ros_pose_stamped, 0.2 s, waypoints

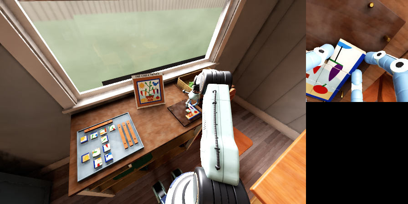R 438 -437 32, 0 -2 -100, 6 -100 2, 44, tips 0 -47 146, 18 12 147, -19 10 148. Base. Camera 45 172 717, 61 -33 -72, -48 -88 0
pose: {position: {x: 0.4383, y: -0.4367, z: 0.0320}, orientation: {x: 1.000, y: 0.030, z: 0.001, w: 0.008}}
gripper: {position: 0.0441}
thumb: {thumb_x: 0.0000, thumb_y: -0.0472, thumb_z: 0.1464}
index: {index_x: 0.0182, index_y: 0.0116, index_z: 0.1475}
middle: {middle_x: -0.0188, middle_y: 0.0101, middle_z: 0.1477}
base: {forward: 0.0000, left: 0.0000, turn_left: 0.000}

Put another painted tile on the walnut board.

pose: {position: {x: 0.4381, y: -0.4366, z: 0.0325}, orientation: {x: 1.000, y: 0.030, z: 0.001, w: 0.008}}
gripper: {position: 0.0410}
thumb: {thumb_x: 0.0000, thumb_y: -0.0486, thumb_z: 0.1462}
index: {index_x: 0.0188, index_y: 0.0111, index_z: 0.1473}
middle: {middle_x: -0.0183, middle_y: 0.0097, middle_z: 0.1472}
base: {forward: 0.0001, left: 0.0000, turn_left: 0.000}
